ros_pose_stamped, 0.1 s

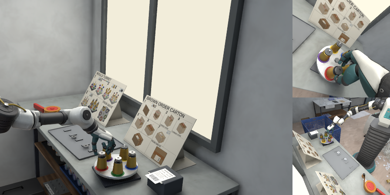R 402 -608 135, 0 0 -100, 89 -46 0, 39, tips 16 17 125, 24 71 125, 6 71 125, -10 41 66, -22 39 59. Base. Camera -552 -1465 827, 79 53 -31, 57 -82 7
pose: {position: {x: 0.4023, y: -0.6083, z: 0.1350}, orientation: {x: 0.856, y: 0.517, z: -0.001, w: 0.000}}
gripper: {position: 0.0390}
thumb: {thumb_x: 0.0161, thumb_y: 0.0170, thumb_z: 0.1251}
index: {index_x: 0.0242, index_y: 0.0712, index_z: 0.1252}
middle: {middle_x: 0.0058, middle_y: 0.0707, middle_z: 0.1247}
ring: {ring_x: -0.0096, ring_y: 0.0405, ring_z: 0.0657}
little: {little_x: -0.0216, little_y: 0.0389, little_z: 0.0591}
base: {forward: 0.0000, left: 0.0000, turn_left: 0.000}

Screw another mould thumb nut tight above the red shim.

pose: {position: {x: 0.4018, y: -0.6087, z: 0.1339}, orientation: {x: 0.782, y: 0.623, z: -0.001, w: -0.001}}
gripper: {position: 0.0357}
thumb: {thumb_x: 0.0156, thumb_y: 0.0210, thumb_z: 0.1240}
middle: {middle_x: 0.0058, middle_y: 0.0703, middle_z: 0.1244}
ring: {ring_x: -0.0097, ring_y: 0.0406, ring_z: 0.0652}
little: {little_x: -0.0215, little_y: 0.0389, little_z: 0.0587}
base: {forward: 0.0001, left: -0.0002, turn_left: -0.001}
